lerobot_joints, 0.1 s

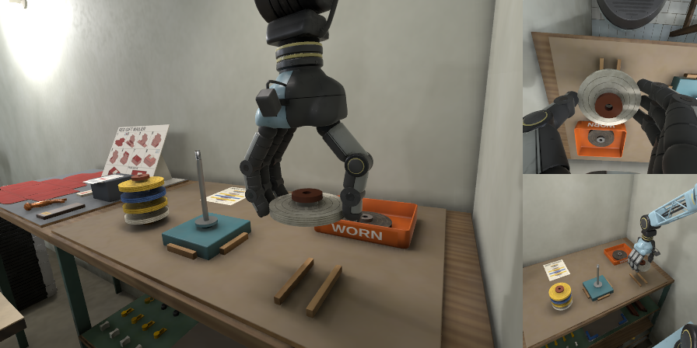R joints 40 16 27 118 -10 47 -97, 574 -156 151, 1 0 -100, 1 100 0, 104, tips 0 -66 176, 30 54 178, 0 61 178, -30 54 178. Torso joints 479. Base. Camera 230 -311 278, 81 54 -22, 54 -84 -7
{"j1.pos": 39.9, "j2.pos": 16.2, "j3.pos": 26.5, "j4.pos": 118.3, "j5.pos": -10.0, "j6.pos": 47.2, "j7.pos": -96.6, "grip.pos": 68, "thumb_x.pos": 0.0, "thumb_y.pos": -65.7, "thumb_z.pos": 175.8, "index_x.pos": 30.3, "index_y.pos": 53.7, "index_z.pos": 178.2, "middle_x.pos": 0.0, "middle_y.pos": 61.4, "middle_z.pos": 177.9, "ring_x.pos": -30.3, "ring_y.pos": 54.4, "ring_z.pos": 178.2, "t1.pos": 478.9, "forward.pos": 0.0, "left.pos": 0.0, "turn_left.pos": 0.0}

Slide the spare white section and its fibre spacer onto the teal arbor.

{"j1.pos": 40.2, "j2.pos": 12.4, "j3.pos": 27.5, "j4.pos": 115.0, "j5.pos": -7.2, "j6.pos": 54.0, "j7.pos": -98.2, "grip.pos": 59, "thumb_x.pos": 0.0, "thumb_y.pos": -55.8, "thumb_z.pos": 176.8, "index_x.pos": 30.3, "index_y.pos": 50.7, "index_z.pos": 178.2, "middle_x.pos": 0.0, "middle_y.pos": 51.3, "middle_z.pos": 177.9, "ring_x.pos": -30.3, "ring_y.pos": 50.4, "ring_z.pos": 178.2, "t1.pos": 478.8, "forward.pos": -0.1, "left.pos": 0.0, "turn_left.pos": 0.0}
